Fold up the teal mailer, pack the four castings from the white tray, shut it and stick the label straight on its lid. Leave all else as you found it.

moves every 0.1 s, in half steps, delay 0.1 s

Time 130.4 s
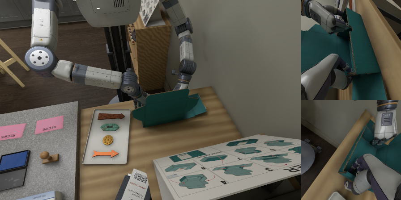C554 R490677366472596494594528519018t515523624i516568624m507544567r490542559l479539554e404601363 L542679365532582452581504559000t507458622i518448626m506455563r490458556l478458551e554631481

R495486498507500466500i500502501m500500505r500500504l500501503
R493494499507500465500m500500502r500501503e437514511
R494500496505500476500m500500502r500500502l500500503
L500514500
R502502499r500499501
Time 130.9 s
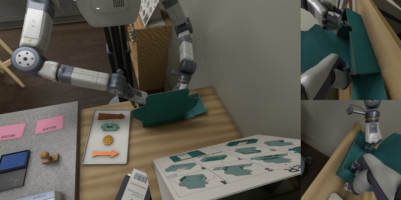C554 R490675366495600498598506520019t515523624i515571625m507543573r490541565l478540558e391602364 L542679365532582452581504559000t507458622i518448626m506455563r490458556l478458551e554631481

Rr500500501
Rl501500501
hold
R499502498502500495500t500493500i499507500
R497504497505500481500
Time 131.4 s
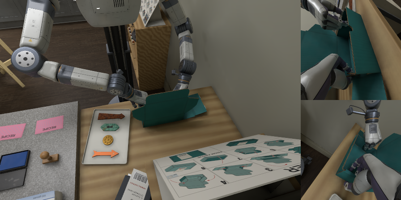C554 R490675366495600498598505520019t515523624i515571625m507543574r490540566l479539560e391602364 L542679365532582452581504559000t507458622i518448626m506455563r490458556l478458551e554631481

R493508499508500468500
R490516498509500464500i500502500
R490524498508500468500m499500501 L500514500504500498500
R492530497505502481500
R492536497
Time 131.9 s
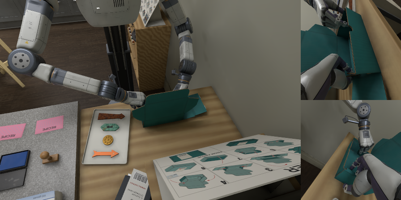C554 R490675367519598504596480520030t515516624i515577625m506544572r490540566l479539560e382607369 L542679365532582452580504559000t507458622i518448626m506455563r490458556l478458551e554631481

R492540497m500499504 L500514500t510479491i502519492
R492540497
R490540496m500498507
Rm500498509 L499512498
Rm500498510
Rm500498511
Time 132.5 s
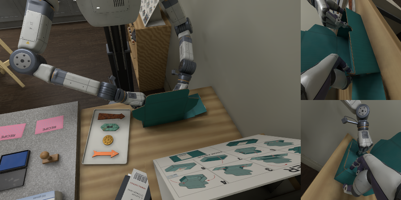C554 R491676366522597502596478519030t515516624i515577625m506545568r490540566l479539560e382609370 L542679365532582452580504559000t506458622i516448626m506455563r490458556l478458551e554631481

Rt500498500i500503500m500498512
R488526497504500505500m500498513
R488512497503500507500m500498513
R490504498501500517500m500499512e510480483
R499500498499500529500e530470472
R503500501497506534500m500500507
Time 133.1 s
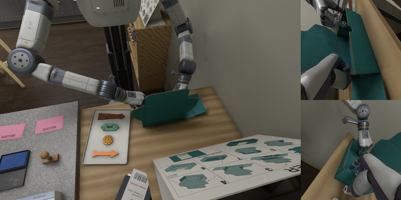C554 R490675366518598502596482519032t515514624i515580625m506542576r490540566l479539560e381607369 L542679365532582452580503559000t506458622i516448626m506455563r490458556l478458551e554631481

R502502504494516533500m499501504
R501504506494524531500
R499504507491528530500m499502502
R499504509490530528500m500501501
R499504509488532523500m500501500
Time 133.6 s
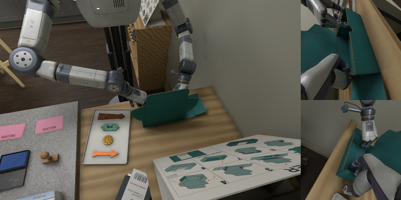C554 R489674367493600497600507506032t515514624i515580625m506542579r490540566l479539560e389603365 L542679365532582452580503559000t506458622i517449626m506455563r490458556l478458551e554631481

R502506510487534516500
R502504510488536512500m500501499
R505504511487538510500e529520512
R505504511487538510500m500500499
R506504508486538508500
